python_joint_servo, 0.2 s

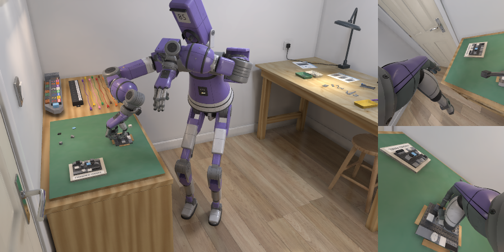R joints 100 54 -80 111 41 -100 106, 533 -280 26, 0 0 -100, 61 -80 0, 0, tips 18 35 106, 19 58 107, 7 43 72, -10 41 63. L joints 132 16 -78 99 66 -98 78, 533 -39 250, 0 0 -100, -100 0 0, 96, tips 15 12 123, 21 -106 124, 4 -106 125, -13 -107 122. Torso joints 363. Base. Camera 1662 456 766, -84 -28 -46, -31 95 0
right.servo_j([1.751, 0.942, -1.390, 1.934, 0.715, -1.740, 1.852])
right.gripper.move(0.000)
right.move_thumb(0.018, 0.035, 0.106)
right.move_index(0.019, 0.058, 0.107)
right.move_middle(0.007, 0.043, 0.072)
right.move_ring(-0.010, 0.041, 0.063)
left.servo_j([2.310, 0.282, -1.354, 1.728, 1.155, -1.711, 1.370])
left.gripper.move(0.096)
left.move_thumb(0.015, 0.012, 0.123)
left.move_index(0.021, -0.106, 0.124)
left.move_middle(0.004, -0.106, 0.125)
left.move_ring(-0.013, -0.107, 0.122)
torso.move(0.363)
base.move(0.000, 0.000, 0.000)

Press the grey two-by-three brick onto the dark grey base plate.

right.servo_j([1.761, 1.014, -1.380, 1.955, 0.721, -1.654, 1.736])
right.gripper.move(0.012)
right.move_thumb(0.018, 0.028, 0.107)
right.move_index(0.018, 0.066, 0.108)
right.move_middle(0.006, 0.043, 0.073)
right.move_ring(-0.010, 0.040, 0.066)
left.servo_j([2.310, 0.280, -1.355, 1.727, 1.154, -1.710, 1.371])
